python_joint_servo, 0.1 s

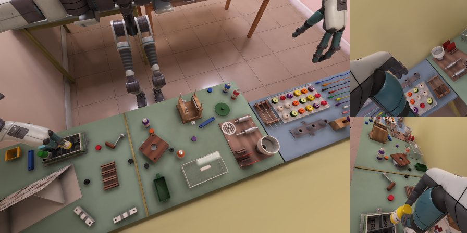R joints 128 80 -91 107 113 -60 -38, 663 -395 157, 0 0 -100, 50 86 0, 9, tips 21 37 153, 24 76 155, 9 56 79. L joints 100 100 -47 102 95 -70 6, 599 660 325, 0 0 -100, -100 0 0, 119, tips 22 14 152, 30 -130 154, 6 -130 154. Torso joints 292. Base. Camera 957 14 767, -41 12 -91, 27 96 0
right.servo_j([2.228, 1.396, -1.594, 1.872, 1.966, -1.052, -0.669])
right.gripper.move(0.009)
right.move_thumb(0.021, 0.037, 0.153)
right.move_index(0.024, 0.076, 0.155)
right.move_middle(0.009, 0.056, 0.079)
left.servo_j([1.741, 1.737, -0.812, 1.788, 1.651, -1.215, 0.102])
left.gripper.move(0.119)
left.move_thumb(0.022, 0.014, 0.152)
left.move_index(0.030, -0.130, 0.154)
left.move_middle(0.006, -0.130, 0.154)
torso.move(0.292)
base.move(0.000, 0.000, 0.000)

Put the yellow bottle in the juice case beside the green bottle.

right.servo_j([2.219, 1.463, -1.604, 1.852, 1.930, -1.019, -0.635])
right.gripper.move(0.000)
right.move_thumb(0.022, 0.047, 0.150)
right.move_index(0.025, 0.066, 0.151)
right.move_middle(0.009, 0.056, 0.078)
left.servo_j([1.740, 1.736, -0.811, 1.788, 1.649, -1.217, 0.102])
